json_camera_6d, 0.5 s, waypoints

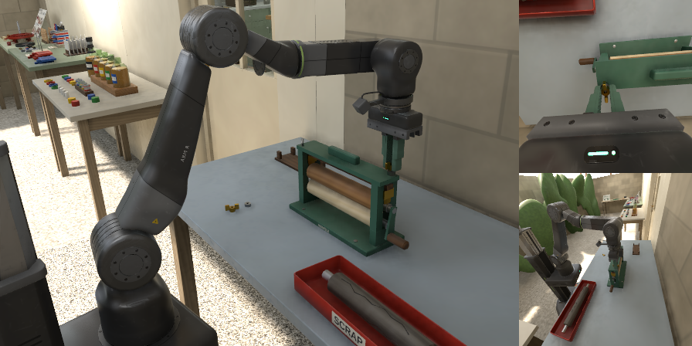R 286 -21 1064, 6 92 40, -53 -31 79, 15. Base. Camera 619, -6 -92 -40
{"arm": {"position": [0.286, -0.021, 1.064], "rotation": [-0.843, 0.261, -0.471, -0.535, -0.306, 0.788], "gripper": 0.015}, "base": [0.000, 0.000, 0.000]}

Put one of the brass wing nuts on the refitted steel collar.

{"arm": {"position": [0.286, -0.020, 1.064], "rotation": [-0.997, 0.075, -0.020, -0.048, -0.393, 0.918], "gripper": 0.000}, "base": [0.000, 0.000, 0.000]}
